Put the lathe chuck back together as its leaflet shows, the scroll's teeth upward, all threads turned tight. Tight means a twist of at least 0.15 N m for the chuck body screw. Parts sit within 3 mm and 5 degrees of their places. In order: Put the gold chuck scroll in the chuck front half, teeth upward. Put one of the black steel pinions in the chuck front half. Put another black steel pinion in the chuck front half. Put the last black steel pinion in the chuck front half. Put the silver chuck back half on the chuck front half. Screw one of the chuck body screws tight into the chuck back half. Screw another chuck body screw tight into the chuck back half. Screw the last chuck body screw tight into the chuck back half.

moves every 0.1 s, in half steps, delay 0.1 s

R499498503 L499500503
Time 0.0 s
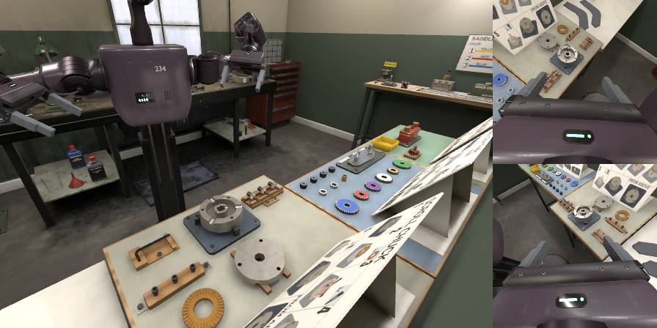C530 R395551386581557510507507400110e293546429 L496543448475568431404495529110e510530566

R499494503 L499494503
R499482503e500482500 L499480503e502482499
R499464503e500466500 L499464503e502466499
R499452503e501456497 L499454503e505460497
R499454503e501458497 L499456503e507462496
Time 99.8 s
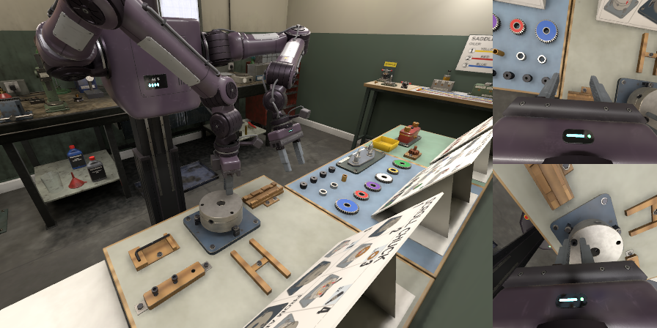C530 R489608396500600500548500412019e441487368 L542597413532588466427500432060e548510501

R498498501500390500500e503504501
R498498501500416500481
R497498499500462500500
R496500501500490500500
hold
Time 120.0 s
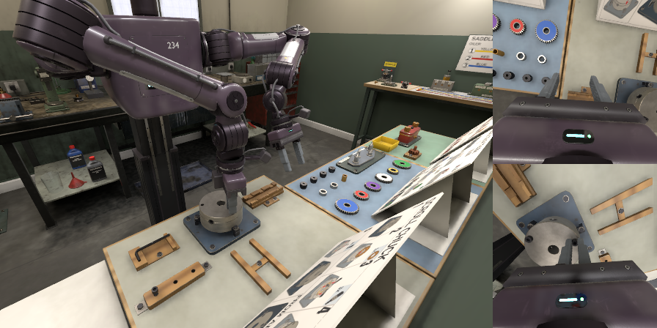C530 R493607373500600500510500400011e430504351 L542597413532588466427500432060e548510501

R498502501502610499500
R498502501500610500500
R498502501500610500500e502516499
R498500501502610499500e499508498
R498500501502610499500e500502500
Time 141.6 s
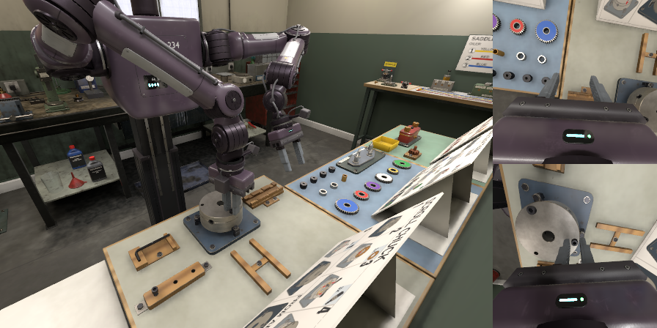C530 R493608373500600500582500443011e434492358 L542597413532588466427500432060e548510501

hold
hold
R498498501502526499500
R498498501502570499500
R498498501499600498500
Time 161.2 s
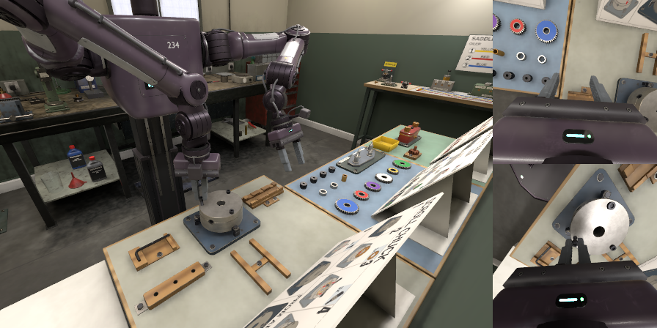C530 R471604382500600500600500498011e421488351 L542597413532588466427500432060e548510501

R497508499
R497508499
R496508501
R496506501
R497504499
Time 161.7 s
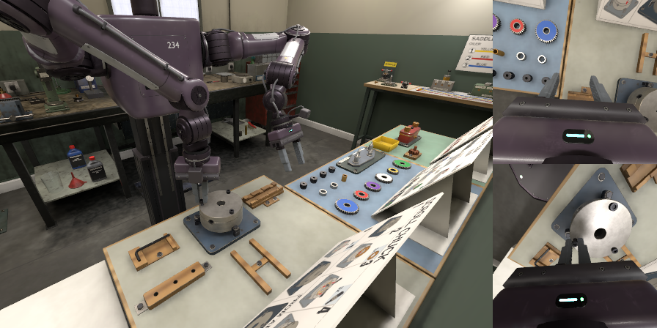C530 R471607382500600500600500498011e422490351 L542597413532588466427500432060e548510501

R497504499
hold
hold
R497500499500546500500
R497500499500594500500
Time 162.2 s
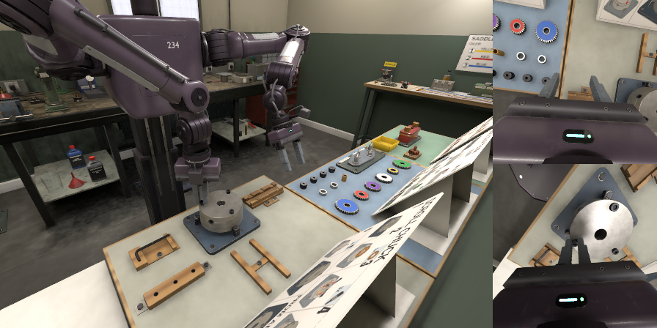C530 R471607382500600500599500484011e422491350 L542597413532588466427500432060e548510501

R497500499500610500500
R496500501499610498500
R496500501499608498500
R496500501502608499500e489526488
R496500501502610499500
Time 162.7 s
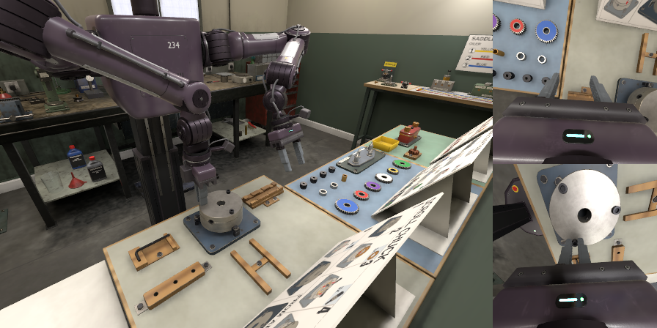C530 R471607381500600500536500407011e419499346 L542597413532588466427500432060e548510501

R494500502500610500500
R494500502500610500500
R495500503500608500500
R495500503500608500500e497522495
R495500503502610499500
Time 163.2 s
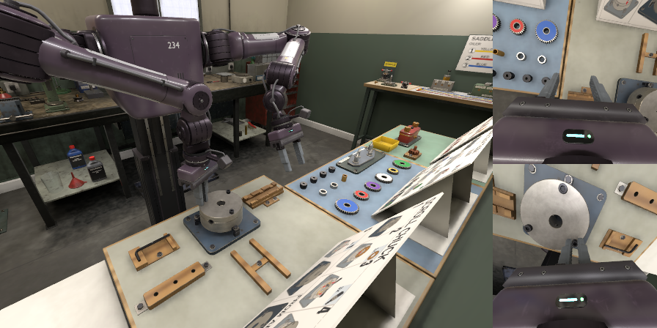C530 R471607381500600499437499422011e417507344 L542597413532588466427500432060e548510501

R495502503502610499500
R496502505502608499500
R496502505502608499500e504502502
R496502505502610499500
R496502505502610499500e500508500
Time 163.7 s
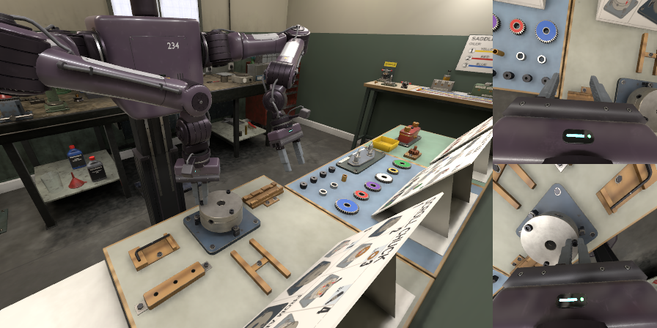C530 R471607381501600499400501505011e415510343 L542597412532588466427500432060e548510501

R498500504502610499500e504496502
R498500504502608499500
R498500504502608499500e504504502
R498500504502610499500e504498502
R499500503502602499500
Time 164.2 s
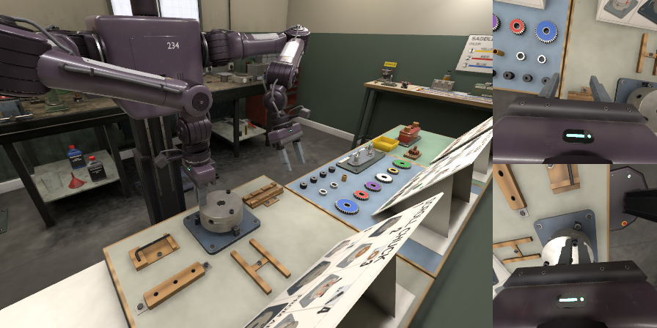C530 R471607381500600499464501593011e416510343 L542597413532588466427500432060e548510501

R499500503502562499500
R499500503502522499500
hold
hold
R499500503501498497510
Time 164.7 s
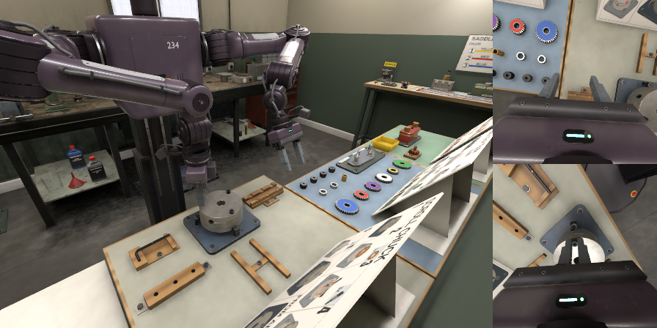C530 R471607381500600499492501600011e415512342 L542597413532588466427500432060e548510501

R499500503501498497508e501496502
hold
hold
R498498501500492500500
R497498499500454500500
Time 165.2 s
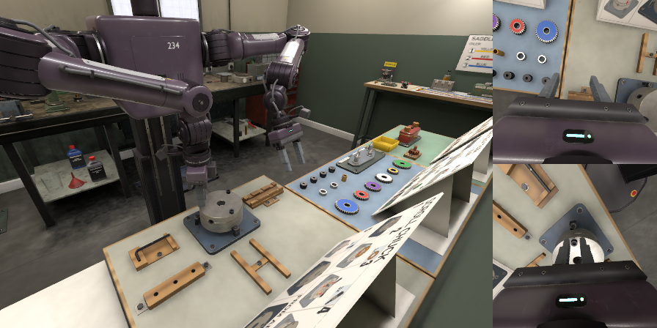C530 R471608382500600499491501600019e415511343 L542597413532588466427500432060e548510501

R497500499500412500500
R496500501500394500500e510474508
R496498501500390500500
R497498499500390500500
R496498501500392500500e511476509
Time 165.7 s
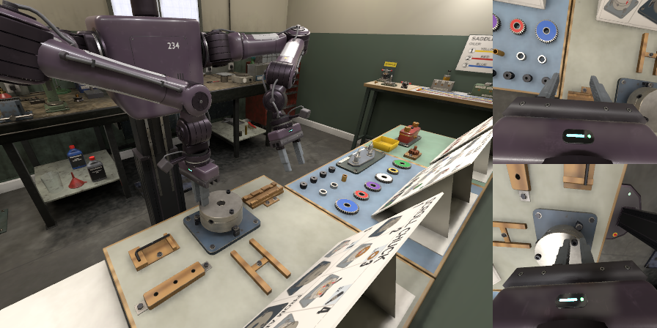C530 R471608382500600500413500549019e417505344 L542597413532588466427500432060e548510501

R498498501500390500500
R497498499500390500500
R497498499500392500500e511472512
R498498501500392500500
R497498502500390500500
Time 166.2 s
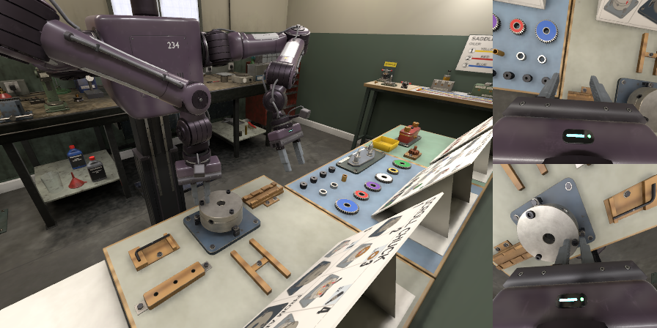C530 R471607381500600500414500449019e420498347 L542597413532588466427500432060e548510501

R496500501499390498500e513474516
R496498498499390498500
R497498499500390500500
R498498501500392500500e516474521
R497498499500392500500
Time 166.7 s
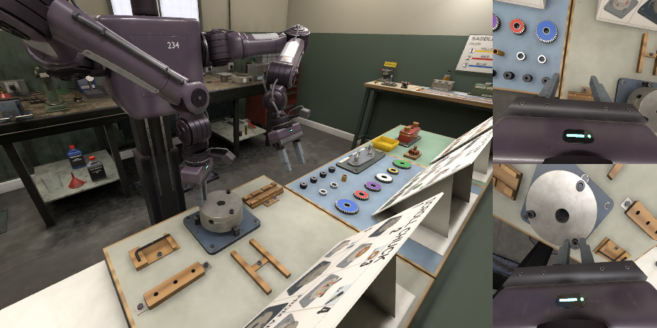C530 R471608381500600499491500400019e422491350 L542597413532588466427500432060e548510501

R496498501500390500500
R496500501500390500500e509484513
R496498501500392500500e507490510
R497498499500400500481e503494505
R498498501500436500500
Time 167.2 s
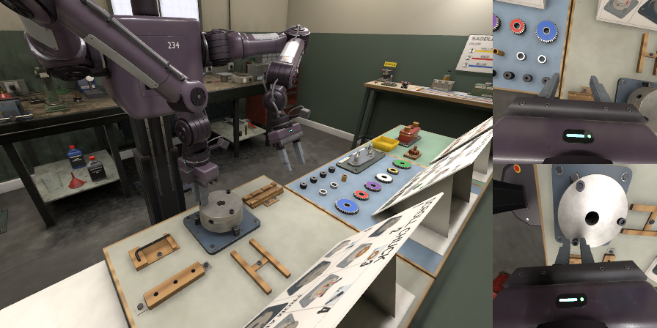C530 R471607381500600500581499441019e424485354 L542597413532588466427500432060e548510501

hold
hold
R496500501
R496500501500500500500
R496500501500508500500
R496500501500546500500
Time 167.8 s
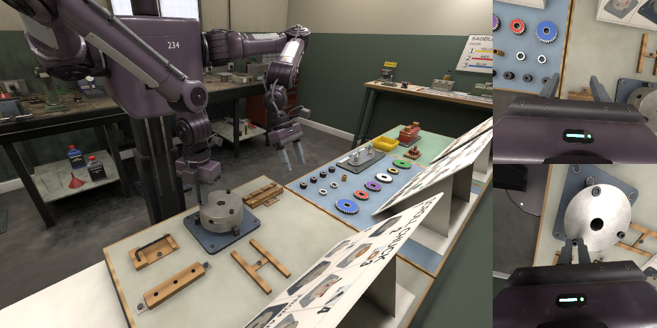C530 R471607381500600500590499455011e425485355 L542597413532588466427500432060e548510501

R496500501500588500500
R496500501500606500500
R496500501500608500500
R496500501500610500500
R496500501500610500500
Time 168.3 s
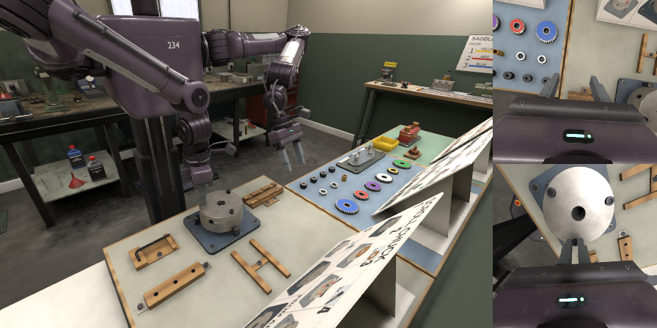C530 R471607381500600499516499401011e421493349 L542597413532588466427500432060e548510501

R496500501502610499500
R494500502502610499500e488526486
R494500502500608500500
R495500503500608500500
R495500503500610500500
